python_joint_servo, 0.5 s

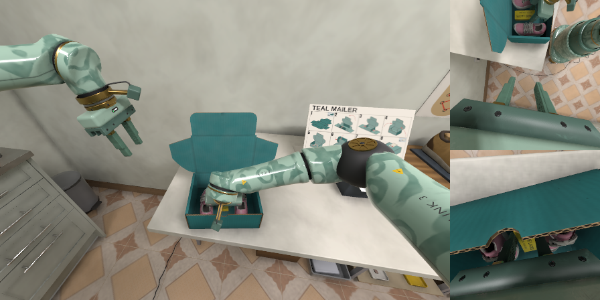R joints 92 8 -113 93 -141 79 -106, 491 4 879, 37 1 -93, -1 100 0, 34. L joints 129 48 -116 94 -91 96 -90, 505 255 1134, 3 -19 -98, -98 17 -7, 40. Torso joints 347. Base. Head 0 38. Camera 149 0 1396, 79 0 -62, 0 -100 0
right.servo_j([1.609, 0.137, -1.980, 1.618, -2.470, 1.371, -1.857])
right.gripper.move(0.034)
left.servo_j([2.244, 0.846, -2.017, 1.633, -1.596, 1.674, -1.569])
left.gripper.move(0.040)
torso.move(0.347)
base.move(0.000, 0.000, 0.000)
head.move(-0.002, 0.662)

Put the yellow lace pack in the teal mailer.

right.servo_j([1.595, 0.135, -1.988, 1.608, -2.484, 1.358, -1.848])
right.gripper.move(0.045)
left.servo_j([2.244, 0.845, -2.017, 1.632, -1.596, 1.675, -1.570])
head.move(0.000, 0.664)
